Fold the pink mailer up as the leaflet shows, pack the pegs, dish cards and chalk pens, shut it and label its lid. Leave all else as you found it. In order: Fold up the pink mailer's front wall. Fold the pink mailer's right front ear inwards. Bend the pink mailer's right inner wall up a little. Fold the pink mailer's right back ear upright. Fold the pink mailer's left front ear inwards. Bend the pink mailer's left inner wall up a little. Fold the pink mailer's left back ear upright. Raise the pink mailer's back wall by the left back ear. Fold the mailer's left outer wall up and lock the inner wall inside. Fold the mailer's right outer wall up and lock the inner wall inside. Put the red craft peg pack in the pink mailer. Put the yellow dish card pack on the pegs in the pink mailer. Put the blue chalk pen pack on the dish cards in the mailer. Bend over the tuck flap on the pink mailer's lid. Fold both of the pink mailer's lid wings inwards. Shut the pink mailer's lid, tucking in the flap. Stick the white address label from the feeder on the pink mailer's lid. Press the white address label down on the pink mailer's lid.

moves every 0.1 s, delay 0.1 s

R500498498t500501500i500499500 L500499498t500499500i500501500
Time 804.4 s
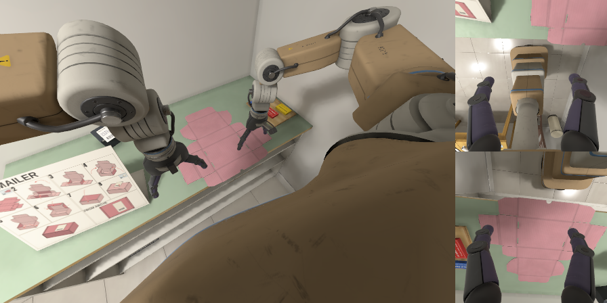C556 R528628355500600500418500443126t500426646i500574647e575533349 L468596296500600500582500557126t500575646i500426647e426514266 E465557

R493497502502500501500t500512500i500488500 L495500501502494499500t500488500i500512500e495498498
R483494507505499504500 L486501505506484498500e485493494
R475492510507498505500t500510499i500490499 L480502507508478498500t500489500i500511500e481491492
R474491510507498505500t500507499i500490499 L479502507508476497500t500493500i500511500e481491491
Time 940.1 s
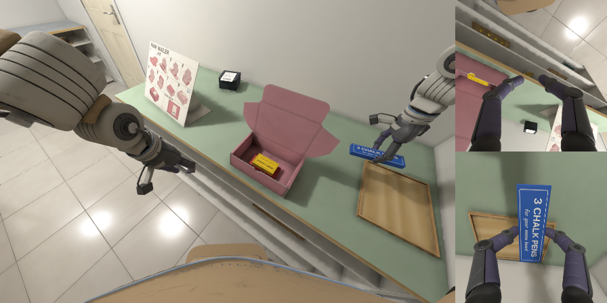C550 R626598332508600497548499587040t500473646i500529646e624516284 L468590313518595525402515512024t500521646i500480647e405506295 E498551

B513533441
L500499499 B516538434
B517541428
B518544424
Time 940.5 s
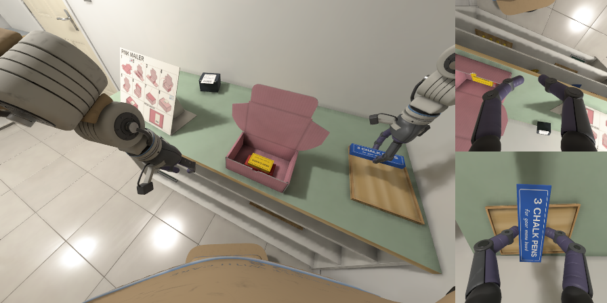C550 R626598332507600497549499587040t500473646i500529646e624516283 L468590313518595525402515512024t500521646i500480647e405506297 E498551

B518544425
B519545422
B518542426
B516540430
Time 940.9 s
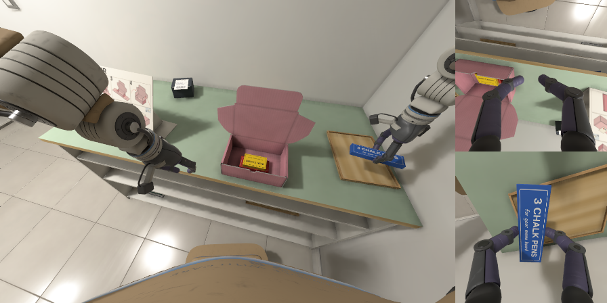C550 R626598332508600498548499587040t500473646i500529646e625516283 L468590313518595525402515512024t500521646i500480647e406506297 E498551

B515537436
B513532444
B511527453
B508521463
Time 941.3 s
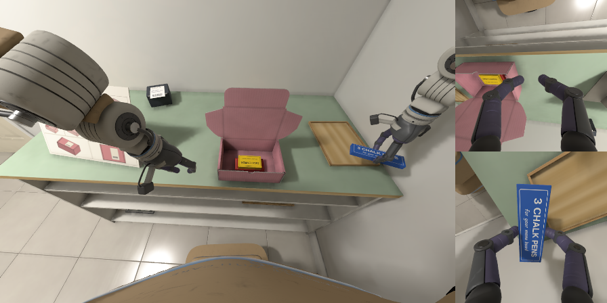C550 R626598332508600497548499587040t500473646i500529646e625516284 L468590313518595525402515512024t500521646i500480647e406506295 E498551

B505515474
B503508487
hold
hold
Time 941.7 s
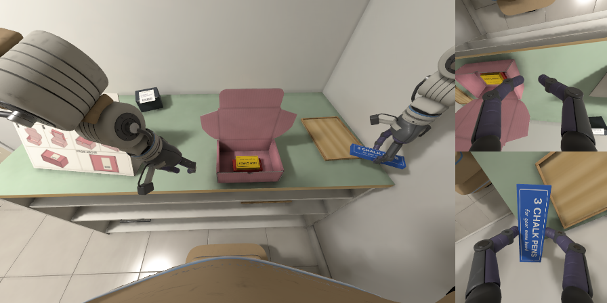C550 R626598332508600498548498587040t500473646i500529646e625516282 L468590313518595525402515512024t500521646i500480647e406506297 E498551

hold
hold
hold
R479486500503493498500e496488499
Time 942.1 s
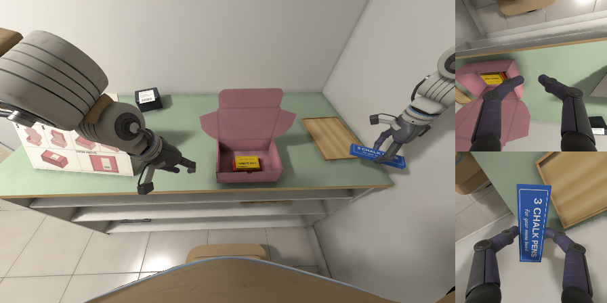C550 R626598332508600497548499587040t500473646i500529646e624516283 L468590313518595525402515512024t500521646i500480647e405506297 E498551

R460474501505485496500e494478496
R454469500506483495500e489474499
R453470500506482495500e485475502
R454472501505483495500e480474504
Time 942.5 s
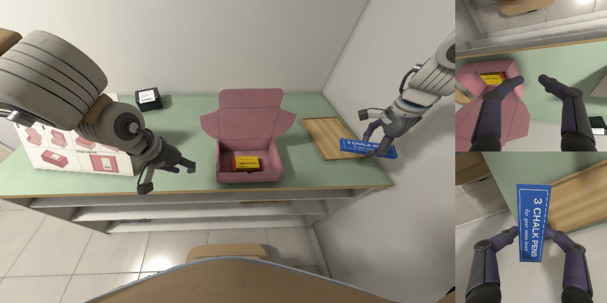C550 R610588333514599507529489595040t500473646i500529646e622508281 L468590313518595525402515512024t500521646i500480647e405506297 E498551

R454473501504483496500e476473506
R452474501504483496500e474475507
R452475501504484496500e472479508
R451477501503485496500e467478507
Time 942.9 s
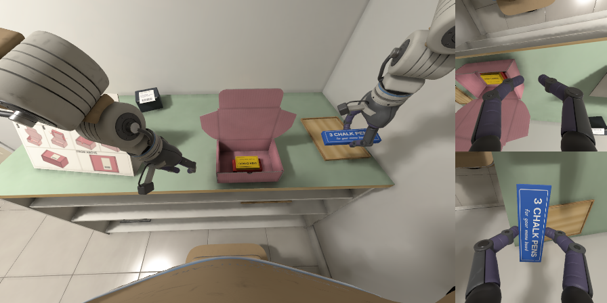C550 R590577335518597518502481598040t500473646i500529646e613496283 L468590313518595525402515512024t500521646i500480647e406506297 E498551

R450480501503486496500e462476506
R450484501502487497500e461481508
R449489501501488498500e461489510
R447495502500490499500e459495513
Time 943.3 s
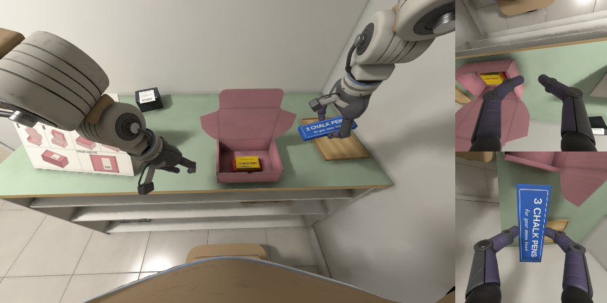C550 R566569336519595527478478595040t500473646i500529646e593485287 L468591313518595525402515512024t500521646i500480647e406506297 E498551

R448501502498493500500e458501515
R450508502496497502500e459507516
R452516501495500503500e461513517
R455523501494502504500e465519519
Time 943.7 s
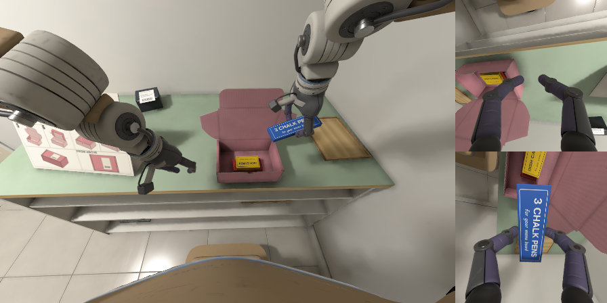C550 R544573338516596522473483595040t500473646i500529646e575487293 L468590313518595525402515512024t500521646i500480647e406506297 E498551

R458528502493505506500
R464533502493508507500
R467538501492510508500
R472542500491511509500
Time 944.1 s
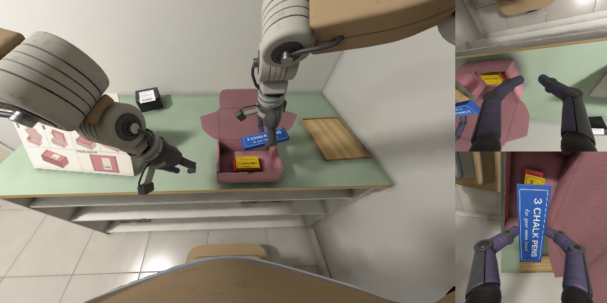C550 R526588338509599509485493599040t500473646i500529646e562500301 L468591313518595525402515512024t500521646i500480647e406506297 E498551

R478540500492512509500
R488526500495508507500
R497508499499503503500
R501499499
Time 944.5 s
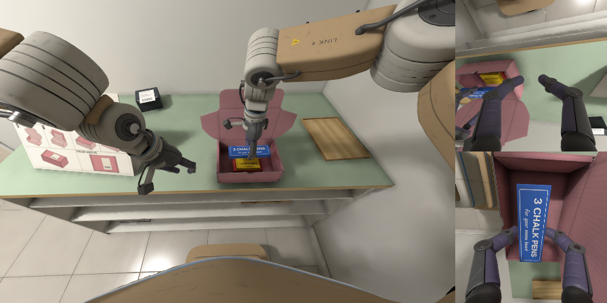C551 R520600338501600500497500600040t500473646i500529646e560510305 L468591313518595525402515512024t500521646i500480647e406506297 E498551

hold
R501501500
R502514502e500516505
R503527504e500528508
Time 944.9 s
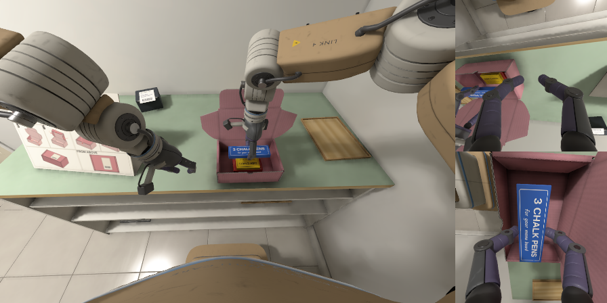C550 R520602339500600500497500600040t500473646i500529646e560513307 L468591313518595525402515512024t500521646i500480647e406506297 E498551

R503529504500500501500
R502524502
R502517500
R501512499
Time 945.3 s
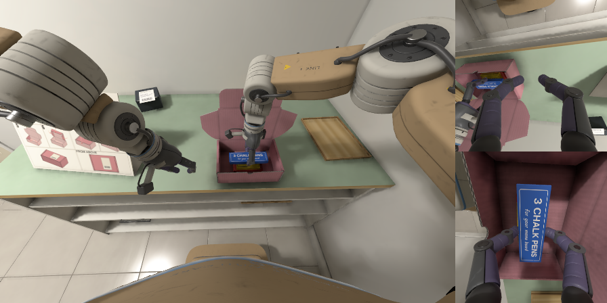C551 R520613340500600500497500600040t500473646i500529646e560522309 L468590313518595525402515512024t500521646i500480647e406506296 E498551

R500506499
Rt500512497i500481495
Rt500504499i500493499
Rt500499500i500501500
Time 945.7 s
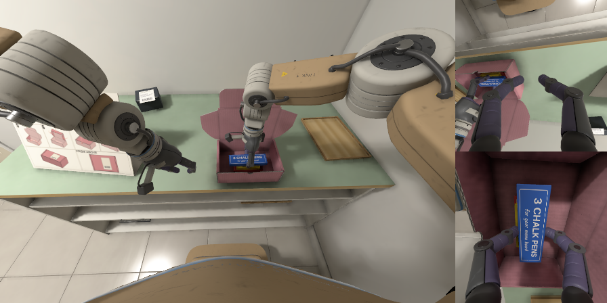C550 R520615341500600500497500600041t500472646i500530646e560523309 L468590313518595525402515512024t500521646i500480647e406506297 E498551

Rt500497500i500503500
Rt500496500i500505500
Rt500493500i500506500
Ri500504500
Ri500502500
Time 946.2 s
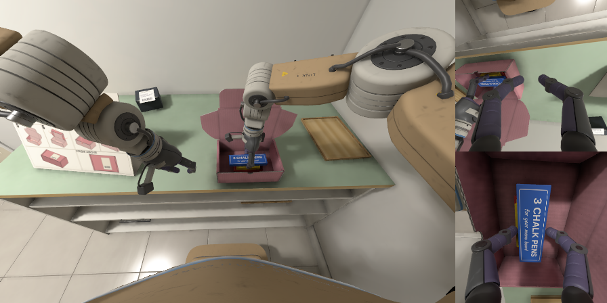C550 R520615341500600500497500600050t500467646i500534646e560523309 L468590313518595525402515512024t500521646i500480647e406506297 E498551

Rt500499500
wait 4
R503499498
hold
hold
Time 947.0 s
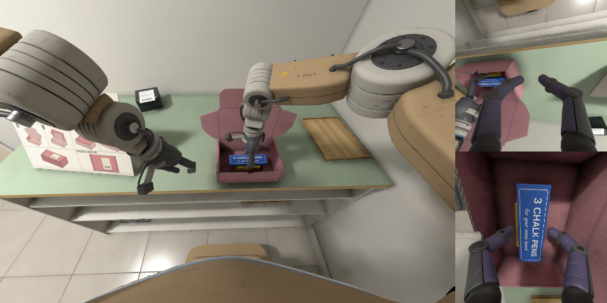C550 R521615341500600500497500600056t500464646i500536646e560523309 L468590313518595525402515512024t500521646i500480647e406506297 E498551

hold
R500485498500501500500
R499470497
R500462494
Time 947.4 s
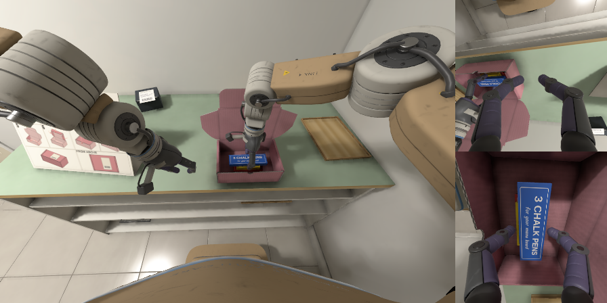C551 R521613340500600500498500600056t500464646i500536646e561522309 L468590313518595525402515512024t500521646i500480647e406506296 E498551

R503461490500501501500t500506500i500494500 L502498499
R515465484501501510500t500512500i500488500 L509497503502497501500
R528467479503501520500t500512500i500488500 L517496508503495502500
R535469482504501525500t500512500i500488500 L522499512502496502500
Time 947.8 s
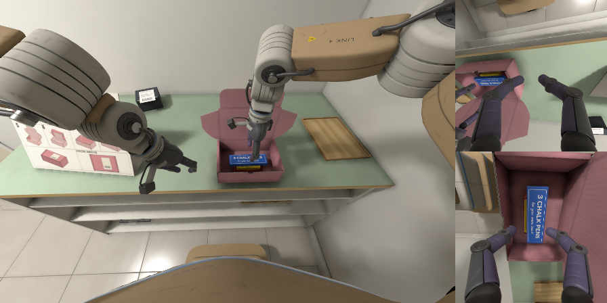C550 R525595336490599503499497600040t500472646i500529647e584512306 L471590314517595527402515510024t500521646i500480647e413505298 E498551

R533470487505501526500t500502500i500498500 L519503514502497501500
R529471494504501526500t500507498i500490497 L514506514
R527471499504501527500t500504500i500495500 L513507514501498499500
R526472505504501527500i500496501 L513508515
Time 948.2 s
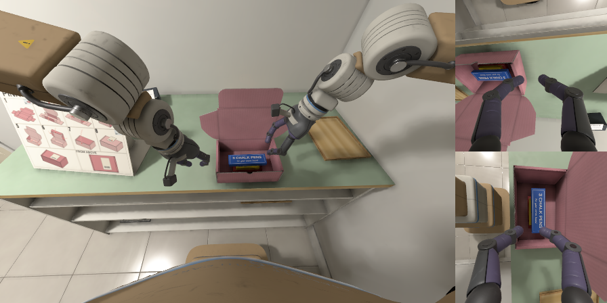C550 R536582332453587511503489599022t500481645i500519645e618519290 L478592321514595529401513506024t500521646i500480647e420507301 E498551

R525474511504501526500t500501500i500499500 L513508515501499499500
R524475517505501527500t500508497i500488496 L512508515501499499500
R523475523506501528500t500500501i500499500 L512509515501499498500
R521476528505501527500t500498501e511518487 L513509515501499498500
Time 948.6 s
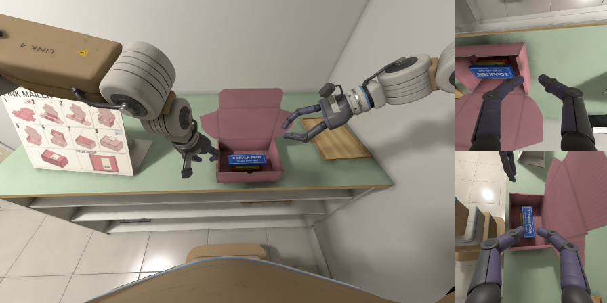C550 R546570338423561518510484598009t500486644i500512644e632529276 L484596328514594530401514504024t500521646i500480647e425512303 E498551

R519478532505501526500e503515498 L512509515
R519479538506502526500i500503501 L512509516501499498500
R516481539505502524500 L511508514
R509489524503501515500 L505504508
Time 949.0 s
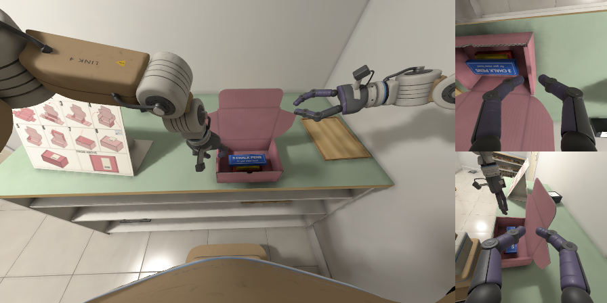C550 R555560353406527522518482597017t500483646i500516646e631536278 L490601335516594531401516502024t500521646i500480647e430516305 E498551

R502497508
L499498498
hold
hold
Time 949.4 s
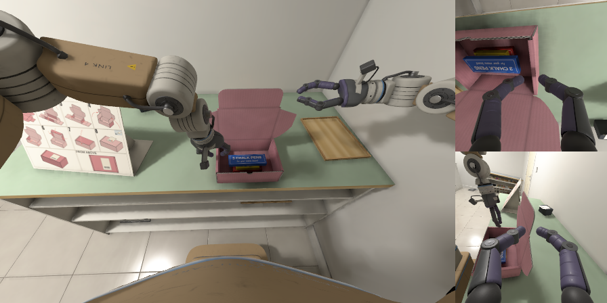C550 R556558357404518523520482596018t500482646i500517646e630538279 L491602336516594531401516502024t500521646i500480647e430517305 E498551

hold
R498499499
R497499499
hold
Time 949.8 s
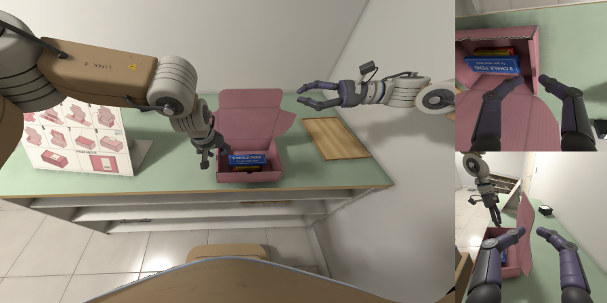C550 R556559357404518523520482596018t500482646i500517646e630538279 L491602337516594531401516503024t500521646i500480647e430517305 E498551

hold
hold
L499506498
L499514498
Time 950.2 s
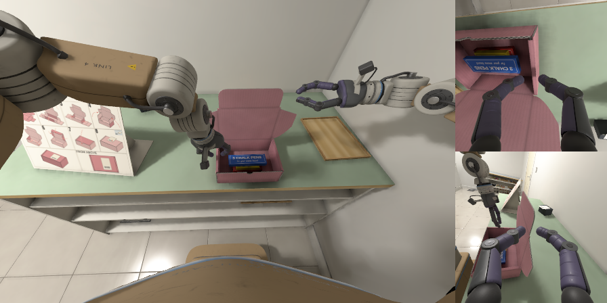C550 R556559358404518523520482596018t500482646i500517646e630538279 L491603336516594531401516502024t500521646i500480647e430517305 E498551

L499518499
L499517499e503510502
L500516498
L500515498t500495500i500505500
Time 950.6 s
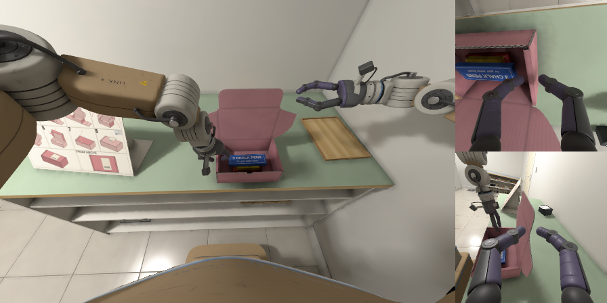C550 R556559358404518523520482596018t500482646i500517646e630538279 L491610336516594531401516502024t500521646i500480647e431521306 E498551

L499509499
Lt500495500i500505500
L499499499t500495500i500505500
Lt500495500i500505500
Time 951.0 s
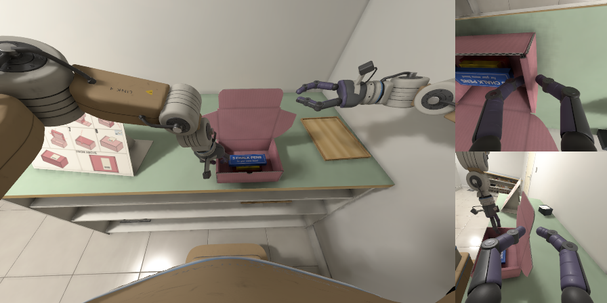C550 R556559357404518523520482596018t500482646i500517646e630538279 L491614336516594531401516503014t500515646i500485647e432524306 E498551

Lt500495500i500505500
Lt500501500i500505500
Lt500496498i500505498
Lt500490496i500513494
Lt500483492i500520489
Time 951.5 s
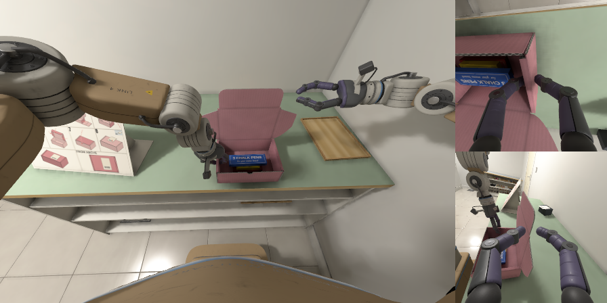C550 R556559358404518523520482596018t500482646i500517646e630538279 L491614336516594531401516503007t500513646i500489647e432524306 E498551

Lt500483492i500522488
Lt500483492i500523488
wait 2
R497498499
R488500501 L499499499
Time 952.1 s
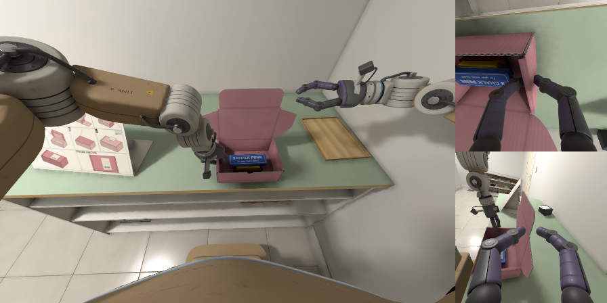C550 R556559357404518523520482596018t500482646i500517646e630538279 L491614336516594531401516502004t500510646i500490646e432524306 E498551

R479501504 L499500499
R475502505
R475502505500500501500 L499501499
R475502505
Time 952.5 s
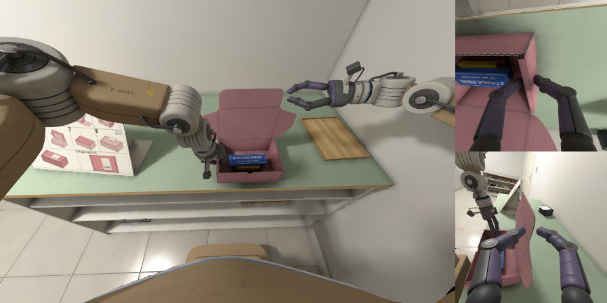C550 R547560360404517523520482596018t500482646i500517646e626540284 L491614336516594531401516502004t500510645i500490646e432525306 E498551

R477502505501500500500 L499502499
R486501502512498497500
R495499500523496494500
R499498498527495493500
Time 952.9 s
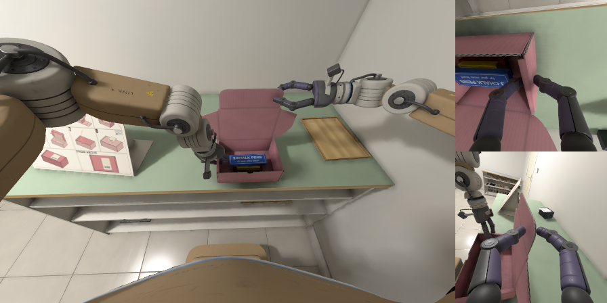C550 R540561362404517523518475595018t500482646i500517646e624541287 L491614337516594531401517503003t500510645i500490646e432525307 E498551

R499499497529495493500
R499500495529496493500e502494499
R499499494529496493500
R500499492529496493500
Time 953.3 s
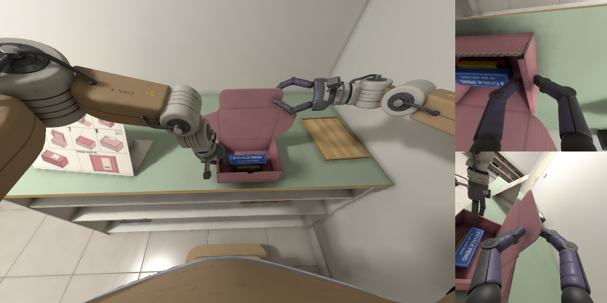C550 R540561361404517523507437577018t500482646i500517646e624539286 L491614337516594531401516503003t500510645i500490646e432525307 E498551

R499500491529497493500
R499501491528497492500
R499502490528496492500
R499502490529496492500
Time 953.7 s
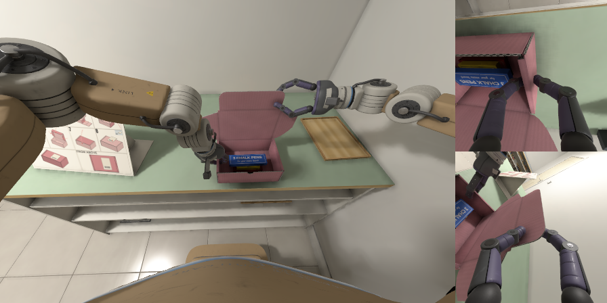C550 R540562358405517526495410543019t500482646i500518647e627538284 L491614337516594531401516503003t500510645i500490646e432525307 E498551

R499504491528497492500
R499505492528497491500
R499507493528497491500i500496499e502495498
R498508493528497491500t500502499i500493498e502496498
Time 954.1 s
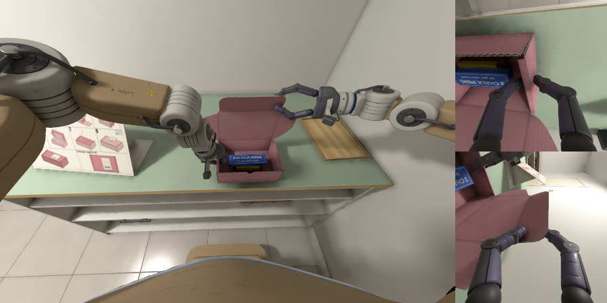C550 R540564354406517529481402496022t500483646i500521647e629536281 L491614337516594531401516503003t500510645i500490646e432525307 E498551

R498509494528497490500t500505498i500488496
R499511495529498489500t500508497i500482494
R499512495529498489500t500510496i500479492
R500512496528498489500i500478492
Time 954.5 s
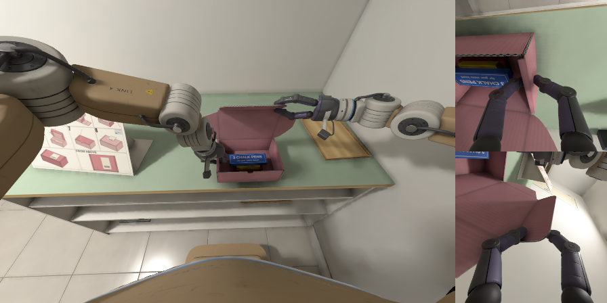C550 R540566352407517532470413460018t500486644i500521647e630536279 L491614337516594531401517503003t500510645i500490646e432524307 E498551

R500512496528499489500t500507497i500482493
R500513498528500489500t500505498i500485495
R500515500528501488500t500503499i500489496
R499515503527502487500t500502500i500491498
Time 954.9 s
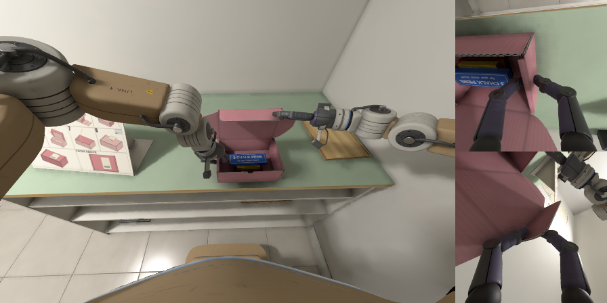C550 R540573351409517539459448425012t500488644i500516646e631538278 L491614337516594531401517502003t500510645i500490646e432524307 E498551

R499515505526503486500t500500501i500493498e496502505
R499514507523504487500t500499500i500496499
R500512507518504489500t500498500i500497499
R501507504505504496500t500498501i500499500
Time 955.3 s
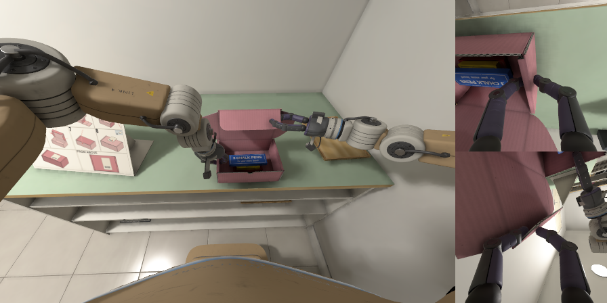C550 R540579354414517548449486415012t500487645i500515646e630540280 L491615337516594531401516502003t500510645i500490646e432525307 E498551

R502501500491504504500t500498501 Lt500485493
R504497497478503511500i500499500
R505493495471503516500t500497500i500501500
R505492494468503518500
